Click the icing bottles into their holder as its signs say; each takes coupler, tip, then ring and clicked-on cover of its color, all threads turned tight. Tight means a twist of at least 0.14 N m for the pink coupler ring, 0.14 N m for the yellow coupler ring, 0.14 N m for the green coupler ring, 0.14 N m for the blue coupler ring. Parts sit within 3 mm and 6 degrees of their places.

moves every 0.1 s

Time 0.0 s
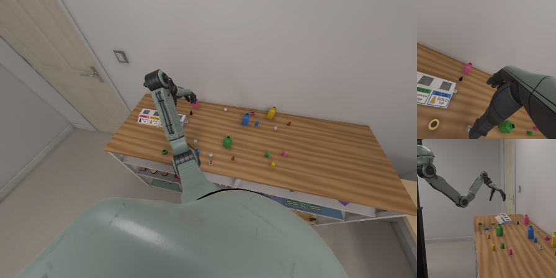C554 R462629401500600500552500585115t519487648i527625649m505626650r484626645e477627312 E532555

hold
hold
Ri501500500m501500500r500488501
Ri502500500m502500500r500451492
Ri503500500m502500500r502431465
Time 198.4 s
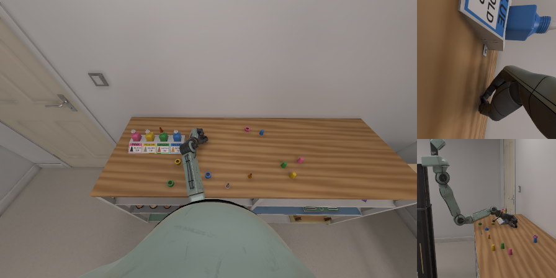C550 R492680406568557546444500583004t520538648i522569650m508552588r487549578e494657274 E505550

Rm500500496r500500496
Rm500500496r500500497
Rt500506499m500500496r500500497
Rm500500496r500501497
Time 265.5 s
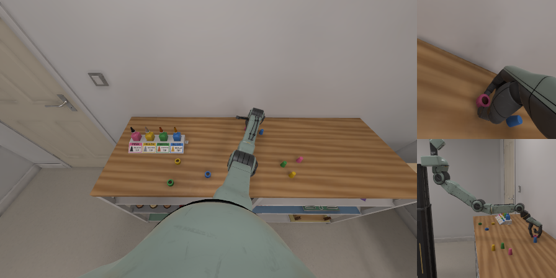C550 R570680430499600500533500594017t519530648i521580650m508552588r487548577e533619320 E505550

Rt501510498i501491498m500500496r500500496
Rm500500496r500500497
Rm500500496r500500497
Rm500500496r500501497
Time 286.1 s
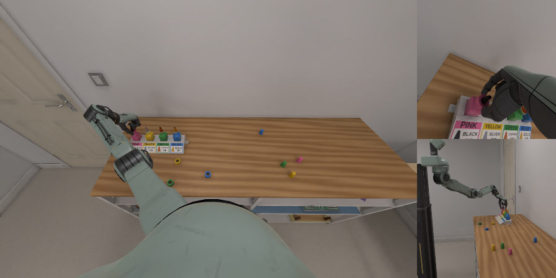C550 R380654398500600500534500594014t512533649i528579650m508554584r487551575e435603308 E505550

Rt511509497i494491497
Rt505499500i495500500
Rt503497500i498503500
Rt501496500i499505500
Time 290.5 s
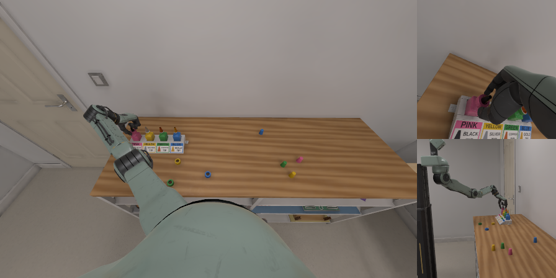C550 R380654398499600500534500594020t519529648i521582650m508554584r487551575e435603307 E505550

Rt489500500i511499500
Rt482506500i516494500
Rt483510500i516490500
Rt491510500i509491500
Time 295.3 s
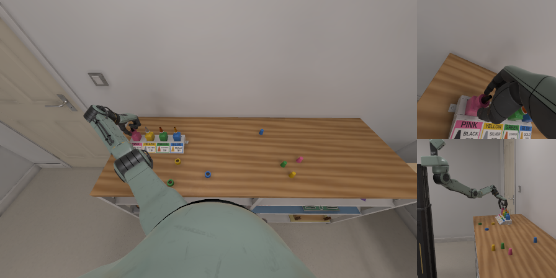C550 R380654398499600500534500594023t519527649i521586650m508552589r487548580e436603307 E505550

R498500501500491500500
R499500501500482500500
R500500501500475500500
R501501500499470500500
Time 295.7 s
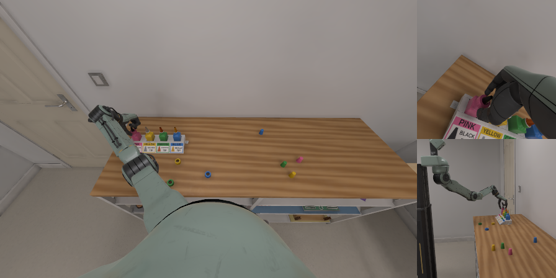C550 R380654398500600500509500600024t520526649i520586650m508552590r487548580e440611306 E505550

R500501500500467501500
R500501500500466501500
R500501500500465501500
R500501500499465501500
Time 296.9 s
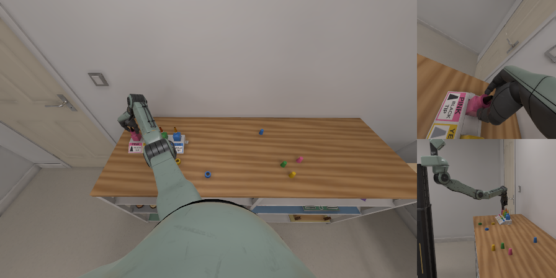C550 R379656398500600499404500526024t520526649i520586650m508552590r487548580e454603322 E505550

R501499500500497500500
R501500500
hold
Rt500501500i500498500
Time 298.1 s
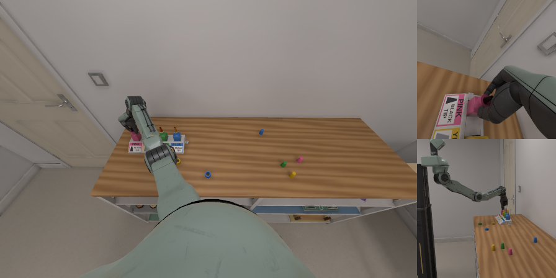C550 R379656398500600499411500545017t519530649i521580650m508552586r487549576e455611317 E505550

R500499500500527500500m500500496r500500497
R500499500500528499500m500500496r500500497
R500500500500528499500m500500496r500501497
R500499500501528500500
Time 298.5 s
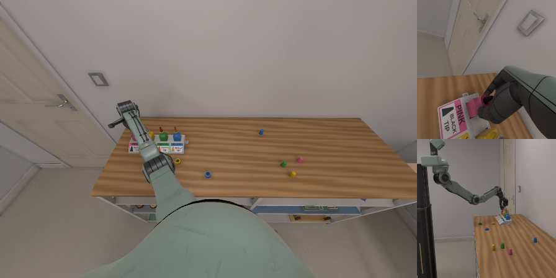C550 R379656398499600499437501578017t519530648i520580650m508552581r487549572e452617311 E505550

R501499499501525500500m500501498r500501498
R501499499500520499500
R501499500500515499500t504506499r500501499
R501500500500510499500
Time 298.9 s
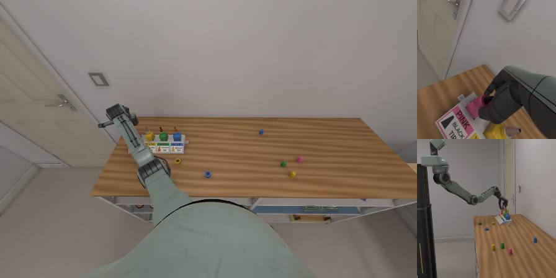C550 R379655398499600500465500594017t518530648i520580650m508553579r487550571e449618307 E505550

R502500500500505500500
hold
hold
R501499500500500500500
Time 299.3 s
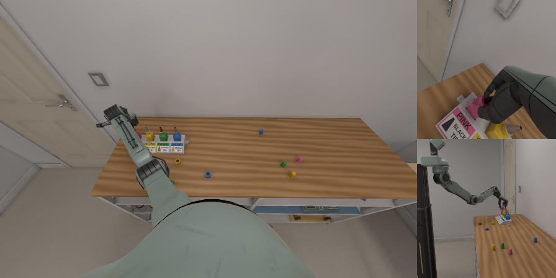C550 R379656398499600500469500595017t519531648i520580650m508553579r487551570e448618307 E505550

hold
hold
hold
R501499500
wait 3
R502500500500495499500t502504500
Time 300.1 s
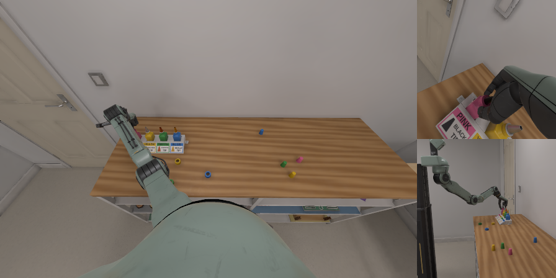C550 R379655398499600500468500595017t519531648i520580650m508553579r487551570e448618307 E505550

R503500501500489499500t501502500i500497500
R503500501499479500500t499500500i500501500
R502500500499470500500t499500500
R502500501500466500500t498499500
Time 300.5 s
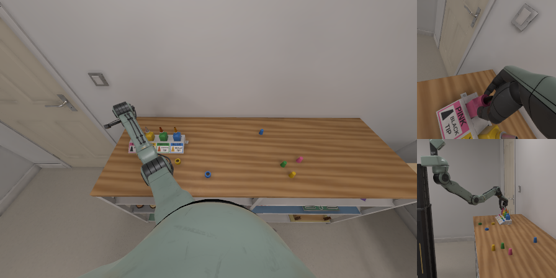C550 R379655398500600500437501578019t520530649i520582651m508553579r487551570e451618310 E505550

R501500501500465501500t499499500i500500499
R500500500499466501500t499498500i500501500
R499499499499468501500t499495500i499504500
R499499499500470501500
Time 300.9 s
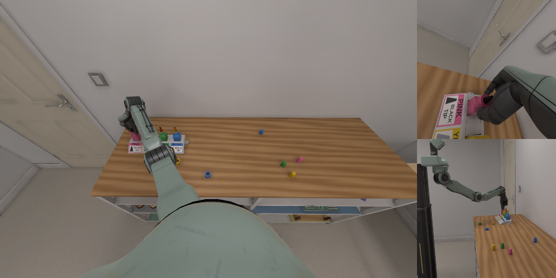C550 R379656398501600499408501539024t519526649i520585650m508553579r487551570e454610318 E505550

R500499500500476501500t500498500i499504500m500499504r500499503
R500499500499484501500t500501500i500501500m500499506r500499506
R501499500499491501500m500500503r500499506
Rm500500503r500499505
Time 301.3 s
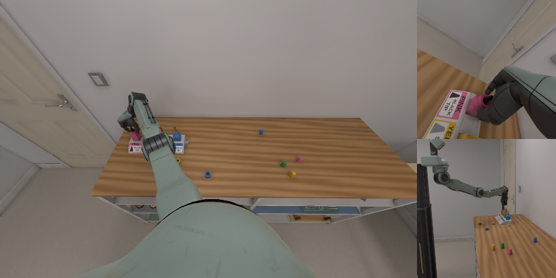C550 R379656398500600499402500518025t519526649i519587651m508553584r487549576e454599324 E505550

Rm500500503r500499504
R500500500500500500500
Rm500500503
Rt500501500i500497500m500500503
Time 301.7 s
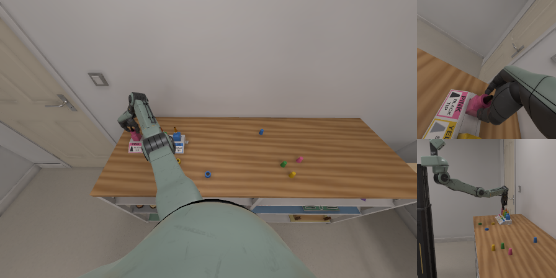C550 R379656398500600499402500518024t519526649i520587651m508552588r487548580e454599324 E505550

R500499499500501500500t501504500i501493500
R500499499500502500500t500508500i501491500
R500500500500505500500t500510500i501492500
R500500500500508500500t500501500i500496499
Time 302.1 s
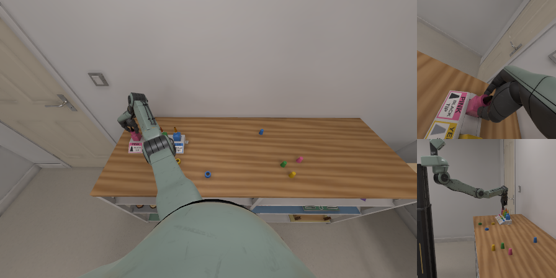C550 R379655398500600499403500524017t519530650i520581651m508552589r487548580e454601323 E505550

R500501500500514500500t501508498i501489497m500500498r500500498
R500501500500520500500t503516495i503481494m500499496r500500496
R500500500500524500500t503521494i503479493
R500500500500527500500t505520495i503480494m500500496r500500496
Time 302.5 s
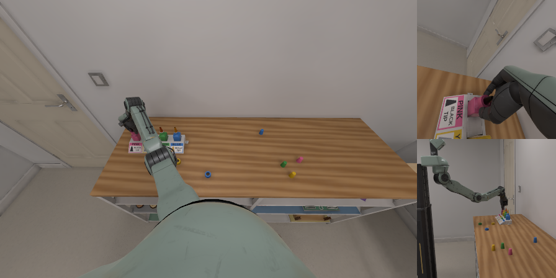C550 R379656398499600498415500553015t515531648i521578650m508551586r487548576e454612317 E505550

R501499500501527500500t507520495m500500496r500500497
R501499500501526499500m500500496r500500497
R501499500500522499500t510520495m500500496r500501497
R501499500500518500500
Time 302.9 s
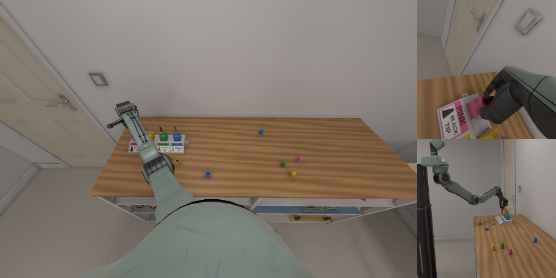C550 R379656398499600499439500579014t513531648i522578650m508552580r487549572e452618311 E505550

R501499500500511500500t512520495m500500496r500501497
R501499500500505499500
Rt515520495i501482494m500501498r500501497
hold
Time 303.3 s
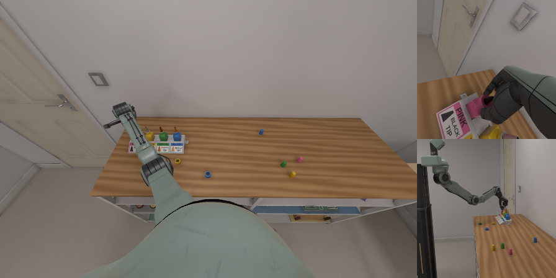C550 R379656398499600499444500583015t512531648i523578650m508552577r487550568e451618309 E505550

Rt515518496i501484495m500501499r500501499
Rt507508499i500493498
R501498500t499500500i499500500m500499500r500499501
Rt500499500i500501500m500499501r500499501
hold
Rt501499500i500500499
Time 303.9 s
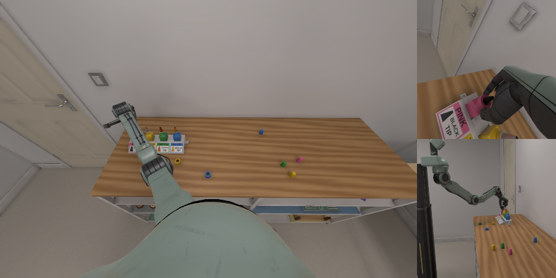C550 R379655398500600499445500583018t512529648i523581650m508552577r487550569e451618310 E505550

Rt501498500i500501500
Rt502494500i499506500m500500502r500500502
Rt504492500i498510500m500500507r500499506
R500497499t505491501i497511500m500500507r500499507
R500492499t504492501i498509500m500500508r500499507
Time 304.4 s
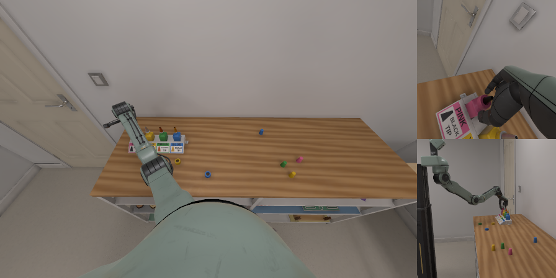C550 R379655398500600499445501583031t516521648i521591650m508552583r487549574e451618310 E505550

R500486500t503495500r500500505
R500481500t502498500m499501504r500500503
R501478499
R502478498
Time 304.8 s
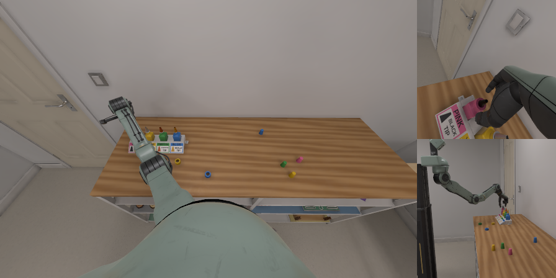C550 R379647398500600499445500583038t519516649i520595650m508553589r487549579e450616311 E505550

R506480494500499500500
R512485487500498500500r500500501
R518491480500498500500
R524498473500497500500
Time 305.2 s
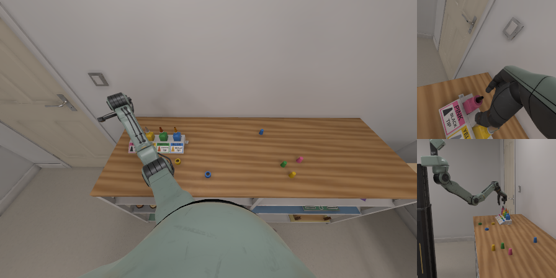C550 R383640394499600500443500582039t519516649i520596650m507553589r487549580e452620308 E505550

R530504468499496499500
R533509464499496499500
R534512463499496499500
R535516463499496499500
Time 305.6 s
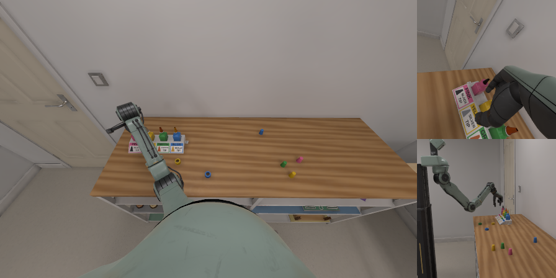C550 R398643377499600501438499579039t519516649i520596650m507553589r487549580e462635299 E505550

R535518462499495500500
R535520462499495499500
R535521462498496499500
R534522462498496499500
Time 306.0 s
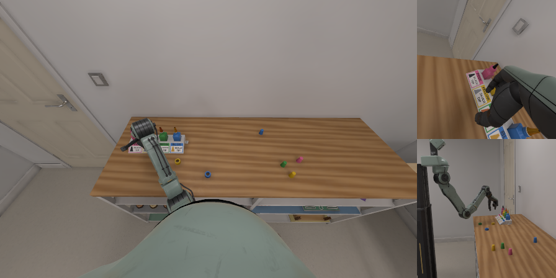C550 R413651361499600501433499574039t519516649i520596650m507553589r487549580e474648286 E505550

R534522462499495499500
R535522462499495499500
R535522462499496500500
R535522462499496500500
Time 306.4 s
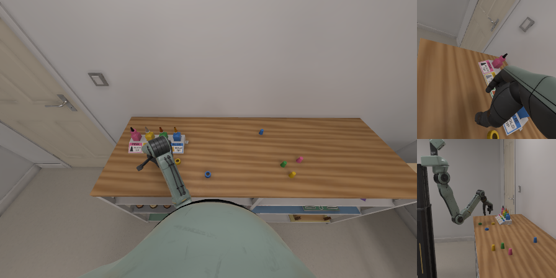C550 R429660344499600500428499570039t519516649i520596650m507553589r487549580e487657269 E505550

R533521464499496499500
R531519466499496499500
R527517470499496499500
R521515477
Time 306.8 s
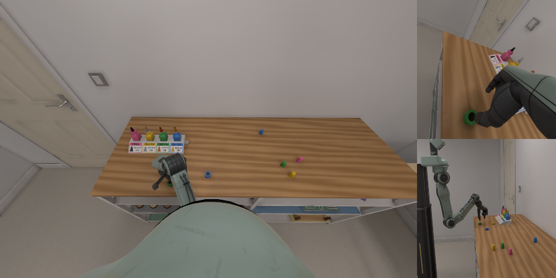C550 R442668330500600500424500565039t519516649i520596650m507553589r487549580e498662251 E505550

R515512484499498500500
R509508491
R504504496
R501501499500500499500
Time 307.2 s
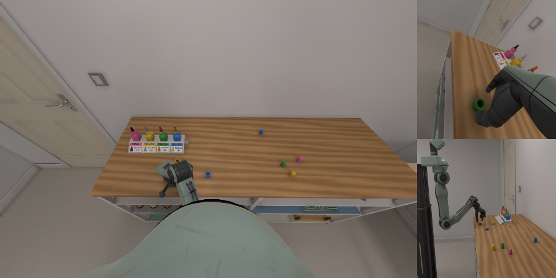C550 R447672325499600500423500564039t519516649i520596650m507553589r487549580e502662243 E505550

hold
hold
hold
hold
R499503500t500503500i500497500
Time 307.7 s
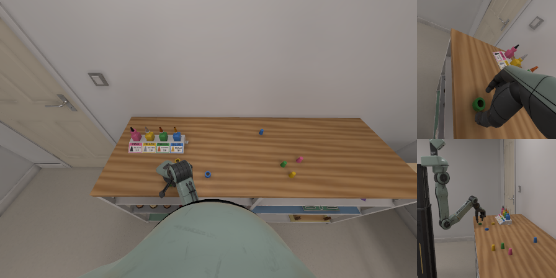C550 R447672325500600500423500564038t519516649i520595650m507553589r487549580e502662243 E505550

R499507501t500507500i500493500
R500513501t500509500i500490500
R500516500t500511500i500489500
R500513500t500511500i501489500
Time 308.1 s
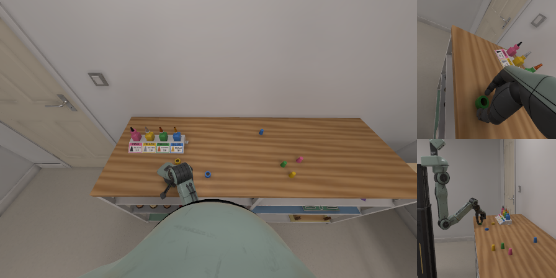C550 R447678325500600499423501564022t520528649i520584650m508553589r487549580e503662241 E505550

R500509500t500510500i501489500
Rt500510500i500494500
Rt500502499i500496499r500500499
Rt501506497i501492497m500500497r500500497
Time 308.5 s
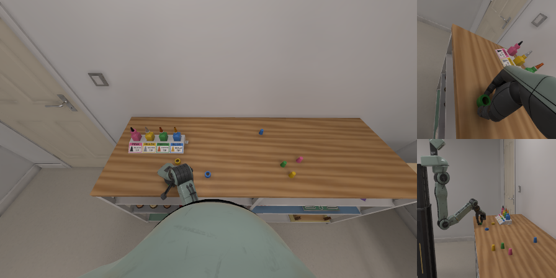C550 R447679325500600500423500564017t519531649i520581651m508553589r487549579e503662240 E505550

R500502500t501509497i501488497m500500496r500500496
Ri501490497r500500496
Ri501491498m500500496r500500497
Rr500500497
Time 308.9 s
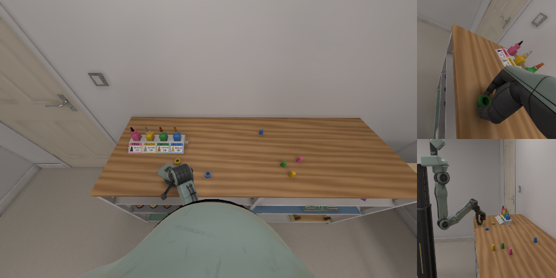C550 R447679325500600500423500564017t519530649i520579650m508553585r487549575e503662240 E505550

Rm500500496r500500497
R500500500m500500496r500501497
R500497500r500501497
R500492502m500500497r500501497
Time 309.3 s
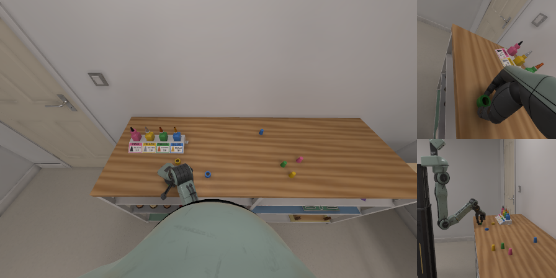C550 R447678325500600500423500564017t519530649i520579650m508553579r487550570e503662240 E505550

R498486507500498500500m500500497r500501497
R495482514500496500500
R493479524500493500500m500501498r499501498
R491477533500491500500
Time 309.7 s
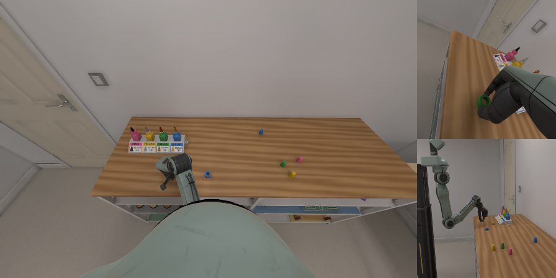C550 R444670333500600500418500557017t519530649i520579650m508554576r486551567e499662251 E505550

R489475539500490500500
R488473541500489500500
R488472542500489500500
R487472542500489500500
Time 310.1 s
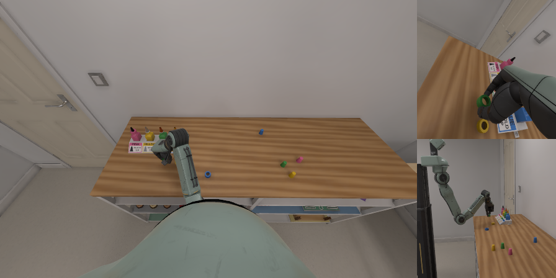C550 R439658351500600500410501543017t519530649i520579650m508554576r486551567e490656276 E505550

R487472542500489501500
R488472542500489501500
R488474542500489500500
R487475542501489500500
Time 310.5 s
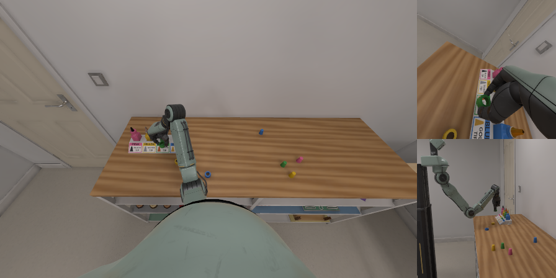C550 R433647370501600499404501526017t519530649i520579650m508554576r486551567e484643300 E505550

R487478541501489501500
R488481540501489501500
R489485539501489500500
R490489537501490500500
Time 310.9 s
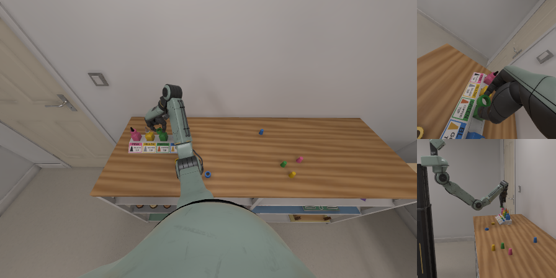C550 R427639388501600499400501509017t519530649i520579650m508554576r486551567e480626317 E505550

R491496532501492501500
R492502527501493501500
R494505519501495500500
R497506510
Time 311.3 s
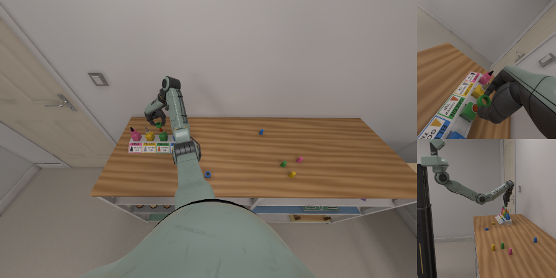C550 R424639397500600499400500499017t519530649i520579650m508554576r486551567e477613327 E505550

R499506503
hold
hold
hold
